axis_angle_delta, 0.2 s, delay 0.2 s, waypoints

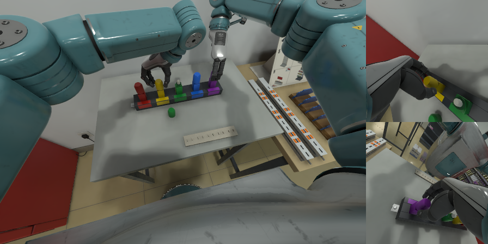R 553 -240 95, -1 1 -100, -93 36 1, 34, tips 15 22 125, 24 71 125, 6 71 125. L 552 -16 96, 0 0 -100, -43 -91 0, 33, tips 15 -23 124, 24 -71 125, 6 -71 125. Base. Camera 186 -16 422, 48 -12 -87, -25 -97 0

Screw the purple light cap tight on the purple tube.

right position: 0.1 -0.1 -0.1; rotation: -0.94 -0.30 0.16 0.7; gripper: 2.6; thumb: 0.0 0.6 0.0; index: 0.0 -0.4 0.0; middle: 0.0 -0.5 0.0
left position: 0.0 0.0 0.0; rotation: 0.06 -0.16 -0.99 0.5; gripper: 2.5; thumb: 0.0 -0.5 0.0; index: 0.0 0.5 0.0; middle: 0.0 0.5 0.0
base: 0.0 0.0 0.0
